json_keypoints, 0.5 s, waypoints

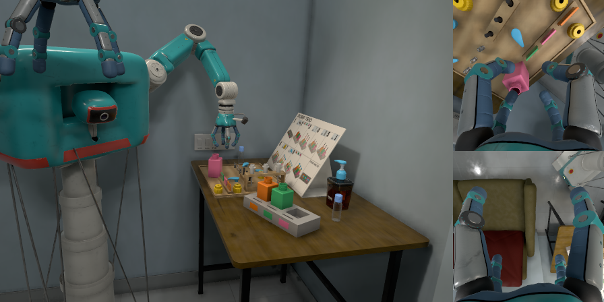R 513 -319 1216, 0 0 -100, 0 100 0, 126, tips 0 -73 123, 72 0 123, 0 72 123, -72 0 123. L 224 506 918, 1 0 -100, 70 -71 0, 51, tips 0 32 123, 32 0 123, 0 -32 123, -32 0 123. Base. Camera 895 -562 1222, -51 82 -26, 84 53 3
{"right": {"points": [512.7, -319.3, 1335.8, 512.5, -392.3, 1215.8, 512.6, -246.2, 1215.8], "thumb": [0.0, -72.6, 123.2], "index": [72.4, 0.0, 123.3], "middle": [0.0, 72.4, 123.3], "ring": [-72.4, 0.0, 123.3]}, "left": {"points": [223.5, 505.4, 1037.9, 249.0, 480.4, 918.0, 199.1, 531.2, 917.9], "thumb": [0.0, 32.4, 123.0], "index": [32.4, 0.0, 122.7], "middle": [0.0, -32.2, 123.1], "ring": [-32.4, 0.0, 123.1]}, "base": [0.0, 0.0, 0.000]}

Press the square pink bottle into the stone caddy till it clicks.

{"right": {"points": [512.7, -319.2, 1335.6, 512.7, -392.2, 1215.6, 512.8, -246.1, 1215.6]}, "left": {"points": [156.6, 537.7, 1016.8, 182.2, 512.8, 896.7, 132.1, 563.8, 896.8], "thumb": [0.0, 32.1, 122.4], "index": [32.7, 0.0, 122.8], "middle": [0.0, -32.6, 123.2], "ring": [-32.3, 0.0, 123.2]}, "base": [-0.2, 0.0, 0.000]}
